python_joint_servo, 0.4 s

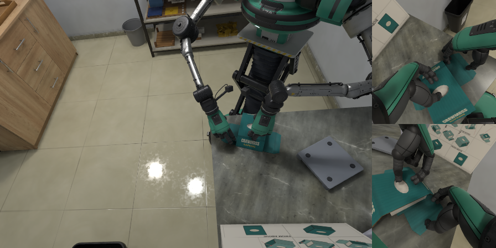R joints 54 22 -81 78 80 -40 -6, 437 80 18, -25 21 -95, 57 82 3, 50, tips 16 17 124, 24 81 125, 7 83 124, -10 41 64, -21 39 58. L joints 36 56 -58 119 46 -79 79, 377 161 62, -31 -26 -91, -87 -30 38, 28, tips 15 -26 124, 24 -68 125, 6 -69 124, -10 -40 66, -21 -39 60. Torso joints 415. Base. Camera 854 318 834, -35 -43 -83, -65 75 -12
right.servo_j([0.940, 0.385, -1.406, 1.358, 1.404, -0.700, -0.097])
right.gripper.move(0.050)
right.move_thumb(0.016, 0.017, 0.124)
right.move_index(0.024, 0.081, 0.125)
right.move_middle(0.007, 0.083, 0.124)
right.move_ring(-0.010, 0.041, 0.064)
right.move_little(-0.021, 0.039, 0.058)
left.servo_j([0.629, 0.970, -1.019, 2.069, 0.797, -1.374, 1.382])
left.gripper.move(0.028)
left.move_thumb(0.015, -0.026, 0.124)
left.move_index(0.024, -0.068, 0.125)
left.move_middle(0.006, -0.069, 0.124)
left.move_ring(-0.010, -0.040, 0.066)
left.move_little(-0.021, -0.039, 0.060)
torso.move(0.415)
base.move(0.000, 0.000, 0.000)

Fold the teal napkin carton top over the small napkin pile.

right.servo_j([0.929, 0.376, -1.412, 1.335, 1.408, -0.699, -0.112])
right.gripper.move(0.055)
right.move_thumb(0.015, 0.012, 0.125)
right.move_index(0.023, 0.081, 0.125)
right.move_middle(0.006, 0.081, 0.125)
right.move_little(-0.021, 0.039, 0.059)
left.servo_j([0.612, 0.981, -1.032, 2.115, 0.719, -1.377, 1.430])
left.gripper.move(0.044)
left.move_thumb(0.015, -0.021, 0.124)
left.move_index(0.024, -0.073, 0.125)
left.move_middle(0.007, -0.086, 0.125)
left.move_ring(-0.010, -0.041, 0.066)
left.move_little(-0.021, -0.039, 0.059)
